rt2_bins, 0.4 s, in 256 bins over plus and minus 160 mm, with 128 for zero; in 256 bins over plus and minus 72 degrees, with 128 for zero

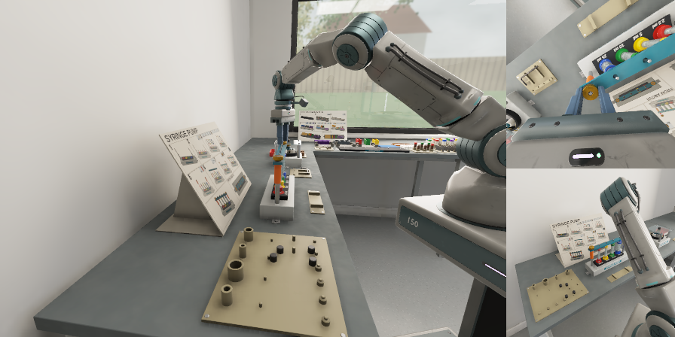R 399 -490 192, 0 1 -100, 72 70 0, 28. Camera 679 421 338, -17 -95 -26, -98 18 -1

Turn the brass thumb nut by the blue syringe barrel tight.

0 128 128 128 128 128 99 212
